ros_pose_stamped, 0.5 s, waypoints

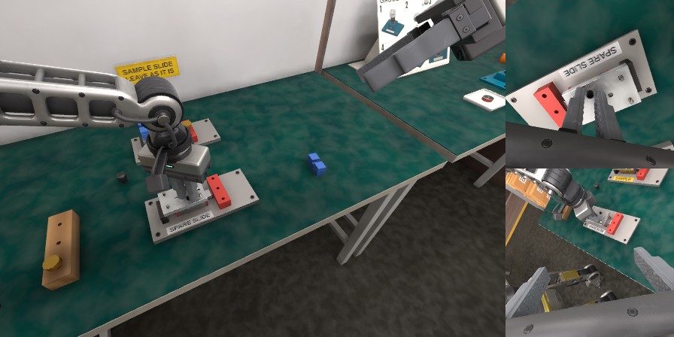R 387 -179 1152, 6 74 -67, 84 -40 -36, 110. L 432 97 892, 1 0 -100, 33 95 0, 15. Base. Camera 120 -8 1284, 68 -7 -73, -10 -100 0
right_pose: {position: {x: 0.3866, y: -0.1788, z: 1.1522}, orientation: {x: -0.806, y: -0.430, z: -0.219, w: 0.342}}
right_gripper: {position: 0.1100}
left_pose: {position: {x: 0.4315, y: 0.0968, z: 0.8919}, orientation: {x: 0.166, y: 0.986, z: 0.000, w: 0.004}}
left_gripper: {position: 0.0145}
base: {forward: 0.0000, left: 0.0000, turn_left: 0.000}

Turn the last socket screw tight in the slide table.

right_pose: {position: {x: 0.3866, y: -0.1789, z: 1.1521}, orientation: {x: -0.806, y: -0.430, z: -0.219, w: 0.342}}
left_pose: {position: {x: 0.4315, y: 0.0970, z: 0.8948}, orientation: {x: -0.366, y: 0.931, z: -0.003, w: 0.000}}
base: {forward: -0.0002, left: 0.0000, turn_left: 0.000}
